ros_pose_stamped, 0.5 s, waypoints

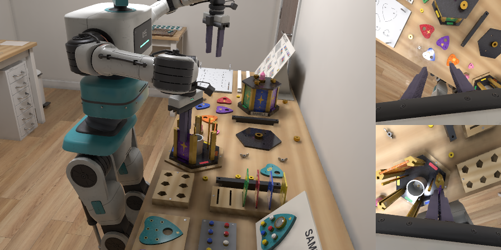R 311 -90 108, 0 0 -100, -48 -88 0, 3. L 350 390 287, -1 0 -100, 69 -72 0, 61. Base. Camera 471 -1092 683, -13 88 -46, 99 17 4
right_pose: {position: {x: 0.3106, y: -0.0896, z: 0.1084}, orientation: {x: 0.969, y: -0.245, z: -0.001, w: 0.000}}
right_gripper: {position: 0.0028}
left_pose: {position: {x: 0.3502, y: 0.3901, z: 0.2871}, orientation: {x: -0.927, y: -0.374, z: 0.003, w: 0.000}}
left_gripper: {position: 0.0610}
base: {forward: 0.0000, left: 0.0000, turn_left: 0.000}

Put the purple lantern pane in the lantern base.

right_pose: {position: {x: 0.3108, y: -0.0896, z: 0.1069}, orientation: {x: 0.969, y: -0.246, z: 0.000, w: 0.000}}
right_gripper: {position: 0.0178}
left_pose: {position: {x: 0.3502, y: 0.3902, z: 0.2871}, orientation: {x: -0.927, y: -0.374, z: 0.003, w: 0.000}}
base: {forward: 0.0000, left: -0.0001, turn_left: 0.000}
